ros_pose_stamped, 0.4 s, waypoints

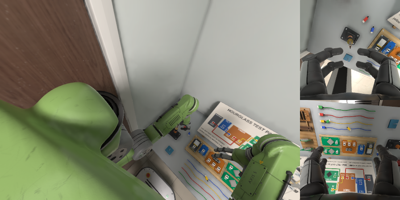R 417 -190 235, 0 0 -100, 0 100 0, 126, tips 18 -74 147, 18 74 147, -18 74 147, -18 -74 147. L 459 117 167, 0 0 -100, 38 -92 0, 30, tips 18 23 130, 18 -23 131, -18 -23 131, -18 23 131. Base. Camera 90 51 830, 48 43 -77, 66 -75 0
right_pose: {position: {x: 0.4166, y: -0.1897, z: 0.2347}, orientation: {x: 0.000, y: -1.000, z: 0.001, w: 0.001}}
right_gripper: {position: 0.1261}
right_thumb: {thumb_x: 0.0184, thumb_y: -0.0739, thumb_z: 0.1467}
right_index: {index_x: 0.0184, index_y: 0.0737, index_z: 0.1467}
right_middle: {middle_x: -0.0184, middle_y: 0.0737, middle_z: 0.1467}
right_ring: {ring_x: -0.0184, ring_y: -0.0737, ring_z: 0.1467}
left_pose: {position: {x: 0.4590, y: 0.1173, z: 0.1668}, orientation: {x: 0.981, y: 0.194, z: 0.001, w: 0.001}}
left_gripper: {position: 0.0305}
left_thumb: {thumb_x: 0.0184, thumb_y: 0.0233, thumb_z: 0.1305}
left_index: {index_x: 0.0184, index_y: -0.0231, index_z: 0.1306}
left_middle: {middle_x: -0.0184, middle_y: -0.0231, middle_z: 0.1306}
left_ring: {ring_x: -0.0184, ring_y: 0.0233, ring_z: 0.1306}
base: {forward: 0.0000, left: 0.0000, turn_left: 0.000}

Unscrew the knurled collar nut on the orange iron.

right_pose: {position: {x: 0.4163, y: -0.1899, z: 0.2345}, orientation: {x: 0.000, y: -1.000, z: 0.001, w: 0.001}}
right_index: {index_x: 0.0184, index_y: 0.0736, index_z: 0.1467}
right_middle: {middle_x: -0.0184, middle_y: 0.0736, middle_z: 0.1467}
right_ring: {ring_x: -0.0184, ring_y: -0.0736, ring_z: 0.1467}
left_pose: {position: {x: 0.4593, y: 0.1311, z: 0.1216}, orientation: {x: 0.976, y: -0.216, z: 0.002, w: -0.002}}
left_gripper: {position: 0.0308}
left_thumb: {thumb_x: 0.0184, thumb_y: 0.0232, thumb_z: 0.1304}
left_index: {index_x: 0.0184, index_y: -0.0230, index_z: 0.1307}
left_middle: {middle_x: -0.0184, middle_y: -0.0230, middle_z: 0.1307}
left_ring: {ring_x: -0.0184, ring_y: 0.0230, ring_z: 0.1307}
